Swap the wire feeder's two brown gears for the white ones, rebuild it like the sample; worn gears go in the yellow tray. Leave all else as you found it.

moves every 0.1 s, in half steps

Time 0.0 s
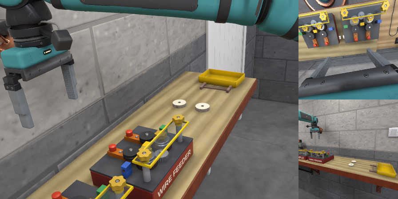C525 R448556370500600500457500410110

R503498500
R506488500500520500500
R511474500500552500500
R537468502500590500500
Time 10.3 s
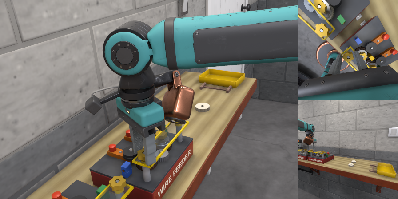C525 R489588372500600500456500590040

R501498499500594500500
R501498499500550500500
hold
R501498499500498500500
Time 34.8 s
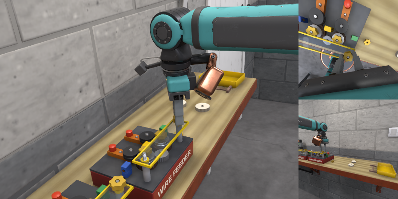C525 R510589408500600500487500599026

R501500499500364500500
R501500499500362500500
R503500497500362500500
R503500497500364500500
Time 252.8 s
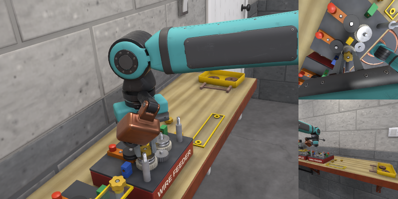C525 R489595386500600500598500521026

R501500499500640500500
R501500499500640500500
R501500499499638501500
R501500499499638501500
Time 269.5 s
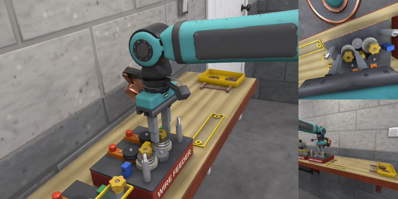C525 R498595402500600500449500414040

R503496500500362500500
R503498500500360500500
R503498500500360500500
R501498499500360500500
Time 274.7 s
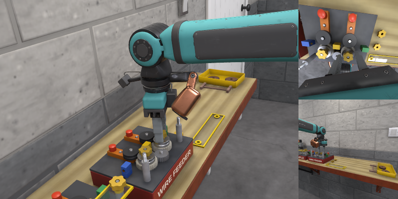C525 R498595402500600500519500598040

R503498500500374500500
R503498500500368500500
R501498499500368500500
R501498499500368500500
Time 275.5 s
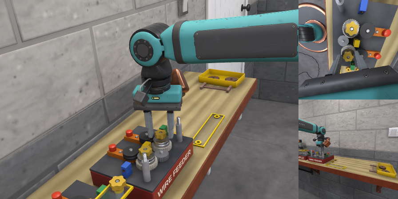C525 R498595402500600500400500509040

R503498500500366500500
R503498500500366500500
R501498499500368500500
R501498499500368500500
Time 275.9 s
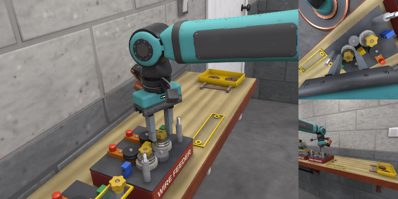C525 R498595402500600500424500435040

R501498499501366501500
R503498500501366501500
R503498500501366501500
R501498499500368500500
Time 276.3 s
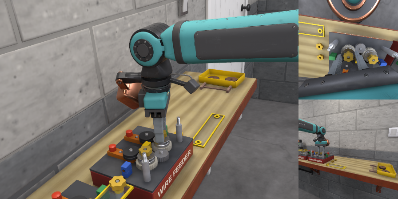C525 R498595402500600500494500400040

R501498499500366500500
R501498499500366500500
R501498499500366500500
R501498499500368500500
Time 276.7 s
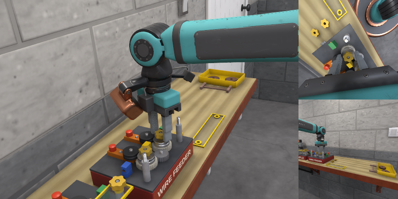C525 R498595402500600500568500426040

R501498499500368500500
R501498501500366500500
R503498500501366499500
R503498500501366499500
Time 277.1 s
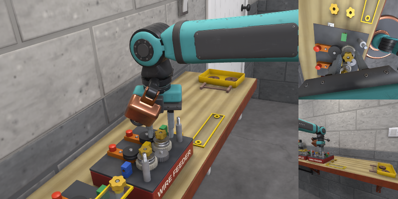C525 R498595402500600500600500497040

R501498499501374499460
R501498499499412499500
R500498500499454499500
hold
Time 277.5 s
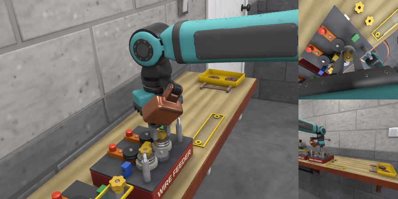C525 R498595402500600500589500545026

R503498500500506500500
R503498500500546500500
R503498500500588500500
R503498500500620500500
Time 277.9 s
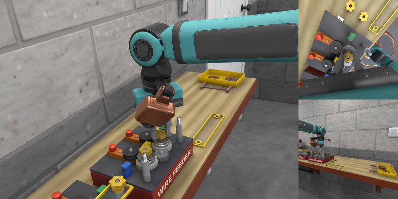C525 R498595402500600500599500516026

R503498500500632500500
R503498500500636500500
R503498500500636500500
R503498500500636500500
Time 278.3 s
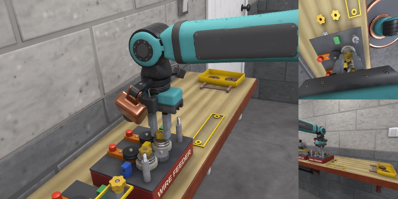C525 R498595402500600500581500441026

R503498500500634500500
R503498500500634500500
R503498500500636500500
R503498500501636501500
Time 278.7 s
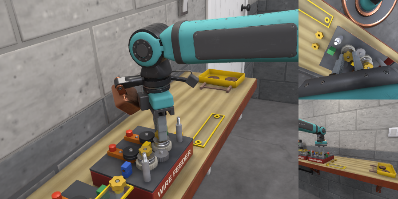C525 R498595402500600500524500403026

R503498500501636501500
R503498500501636501500
R503498500501636501500
R503498500501636501500
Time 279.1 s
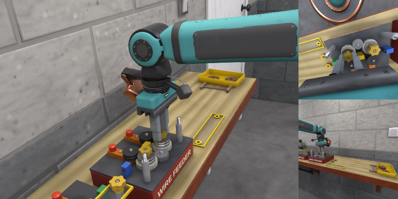C525 R498595402500600500438500422026

R503498500501634501500
R501498501501634501500
R501498501501636501500
R503498500501636501500
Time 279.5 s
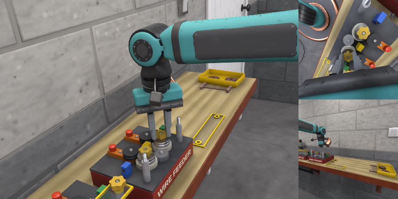C525 R498595402500600500402500480026

R503498500501636501500
R503498500501636501500
R503498500501636501500
R503498500501636501500
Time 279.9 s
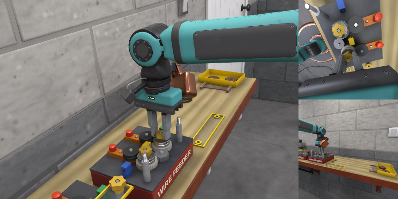C525 R498595402500600500424500565026

R503498500501634501500
R503498500501634501500
R503498500501636501500
R503498500500634500500
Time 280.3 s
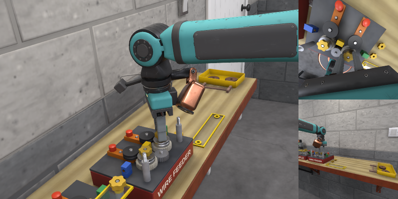C525 R498595402500600500493500600026

R503498500500604500500
R503498500501560499500
hold
hold
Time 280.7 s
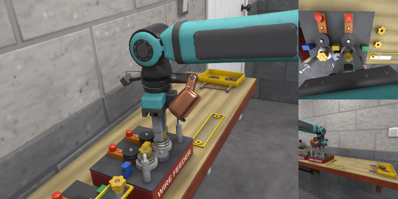C525 R498595402500600500529501596026

hold
R503498500501500499514
hold
hold
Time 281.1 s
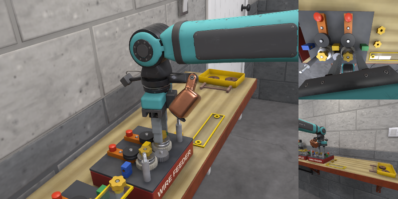C525 R498595402500600500529500596040

hold
hold
R501498499500468500500
R501498499500424500500
R501498499500386500500
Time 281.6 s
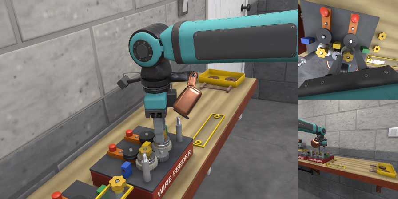C525 R498595402500600500504500600040

R501498499500370500500
R501498499500366500500
R501498499500366500500
R503498500500366500500
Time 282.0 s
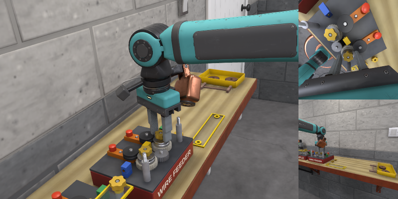C525 R498595402500600500439500579040

R503498500500366500500
R503498500500364500500
R501498499501364501500
R501498499501364501500
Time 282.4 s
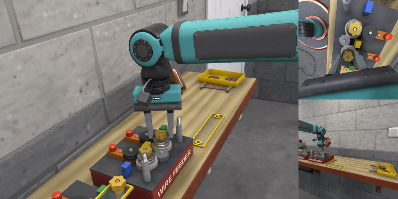C525 R498595402500600500400500510040

R501498499500366500500
R501498499500366500500
R500500500500366500500
R501498499500366500500
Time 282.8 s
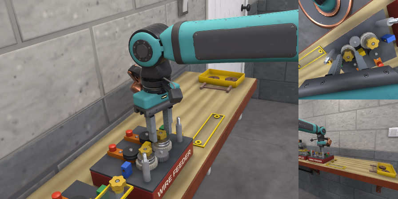C525 R498595402500600500431500427040

R503498500500366500500
R503498500500364500500
R503498500500364500500
R501498499500364500500
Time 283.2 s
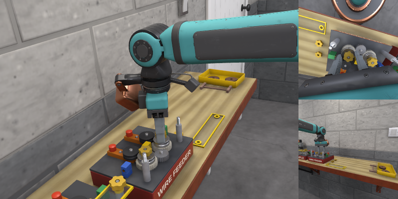C525 R498595402500600500495500400040

R501498499500366500500
R501498499500366500500
R501498499500366500500
R501498499500366500500
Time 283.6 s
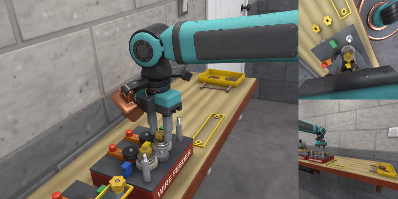C525 R498595402500600501576500435040

R501498499500366500500
R503498500500366500500
R503498500499364499500
R501498499499364499500
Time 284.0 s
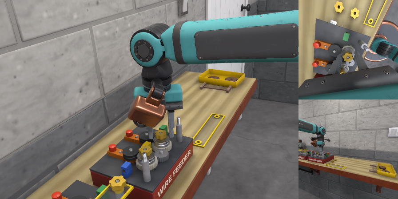C525 R498595402500600500599500510040

R500498500500364500500
R501498499500376500460
R503498500500416500500
R501498499501458499500
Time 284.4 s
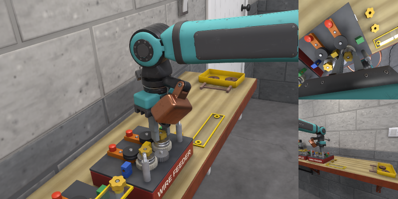C525 R498595402500600500574500567027

hold
R503498500500508500500
R503500500500550500500
R503500500500592500500
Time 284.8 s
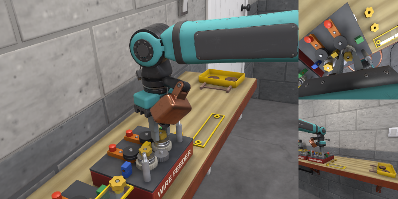C525 R498595402500600500580500560026

R503500500500624500500
R503500500500632500500
R503500500500634500500
R503500500500634500500
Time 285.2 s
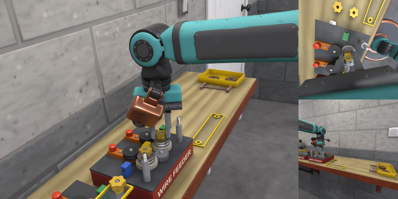C525 R498595402500600500600500497026

R503500500500636500500
R503500500500636500500
R503500500500636500500
R503500500500636500500
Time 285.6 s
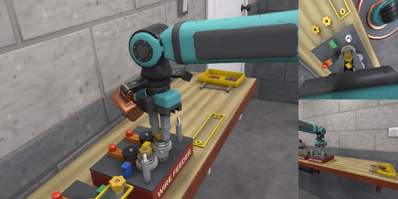C525 R498595402500600500559500419026

R503500500499636501500
R503500500499636501500
R503500500500634500500
R503500500500634500500
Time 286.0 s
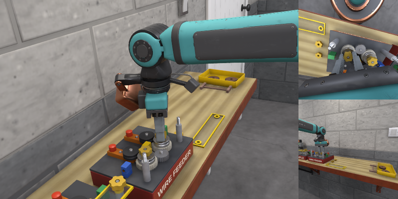C525 R498595402500600500483500401026

R503500500500634500500
R503500500500636500500
R503500500501636501500
R503500500501636501500
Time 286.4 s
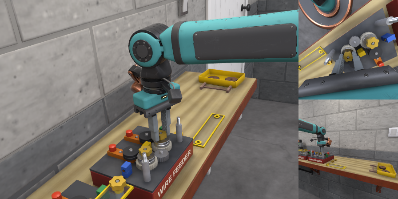C525 R498595402500600500417500444026

R503500500501634501500
R503500500501634501500
R503500500501634501500
R503500500501634501500
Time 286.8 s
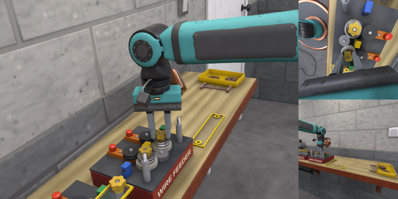C525 R498595402500600500402500521026

R503500500501634501500
R503500500501634501500
R503500500501636501500
R503500500501636501500
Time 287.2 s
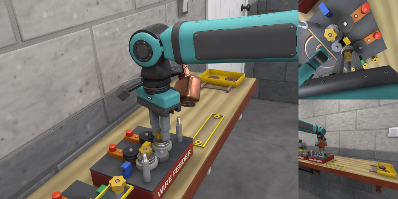C525 R498595402500600500447500585026

R503500500501632501500
R503500500500600500500
R501500499500558500500
hold
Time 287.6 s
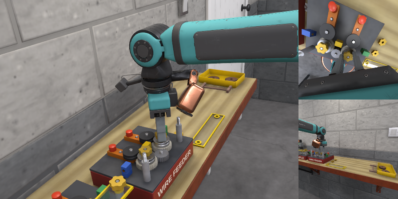C525 R498595402500600500495500600027

hold
hold
R500498500500504500514
hold
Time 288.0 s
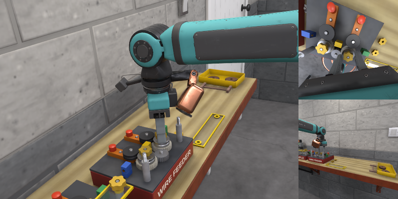C525 R498596402500600500498500600040

hold
hold
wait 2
R503482500
R506462503501498501500
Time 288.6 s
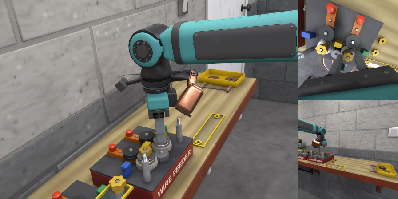C525 R498595402500600500498500600040

R518434513501490501500
R533422530500482500500
R558430558500468500500
R579452580500456500521
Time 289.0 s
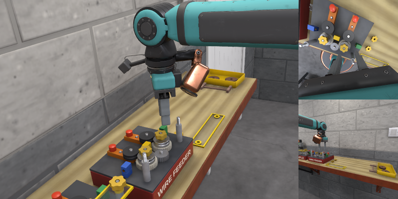C525 R503584407500600500489500599040

R595480595500444500500
R599500599501436499500
R599520599501430499500
R596536596503428497500
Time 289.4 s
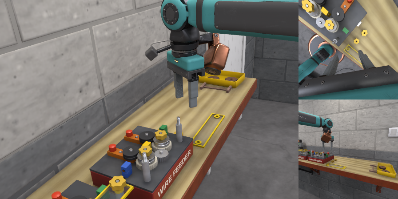C525 R519582423499600499455500589061

R588560587501430499500
R576582577501434499500
R558602558503442500500
R542610540504452499500
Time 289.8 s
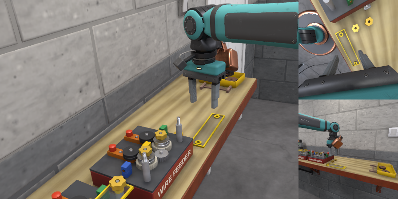C525 R532594437499600499423500564061

R525598521504466499500
R512574508501478499500
R504542502
hold
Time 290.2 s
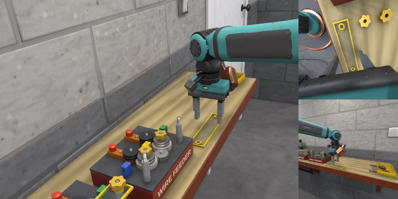C525 R535609440500600499414500551061

hold
hold
R501514499
R500528497
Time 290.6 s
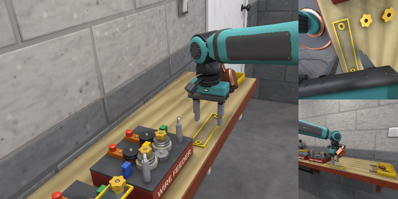C525 R535611440500600500414500551061

R500538497
R500534497
R501522499
hold
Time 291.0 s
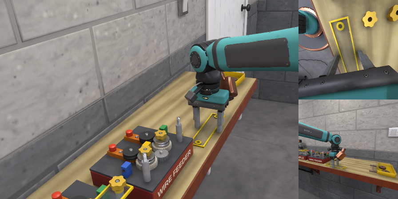C525 R535616440500600500414500551061

hold
R501498499500500500460
R501498499500500500460
R501498499500500500460
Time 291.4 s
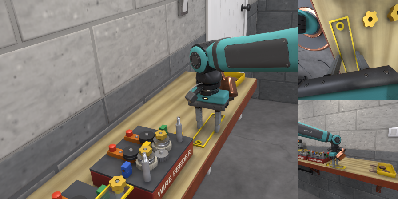C525 R535616440500600500414500551045

R501498499500500500490
R501498499500500500490
R501498499500500500490
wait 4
R500480500
R501456499
R497416494
R493388487
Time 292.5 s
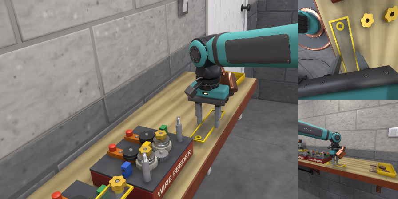C525 R535610440500600500414500551045

R485368475
R476364462
R463370445
R451382429
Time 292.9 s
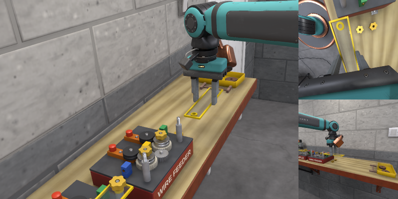C525 R531588434500600500414500551045

R439402410
R431422398
R423444386
R419462382
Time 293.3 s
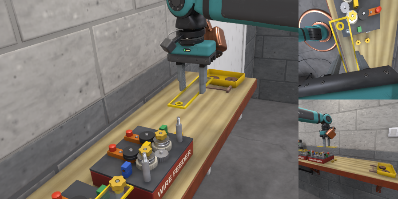C525 R519573418501600501414500551045

R417480380
R420498383
R427526394
R439554410
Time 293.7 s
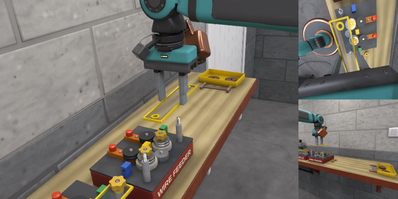C525 R505571398501600501414500551045

R459570437
R477566466
R493546487
hold
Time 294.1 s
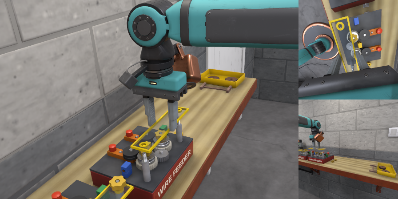C525 R500582390500600500414500551045

hold
R501498499
hold
R501500499
R501508499
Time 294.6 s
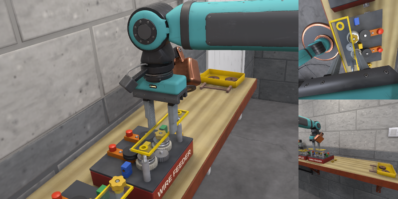C525 R499583390500600500414500551045

R501518499
R501528499
R501532499
R501530499
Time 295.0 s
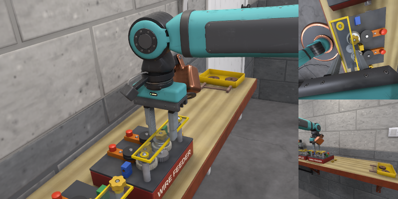C525 R499588390500600500414500551045

R501524499
R503514500
hold
hold
R501500499
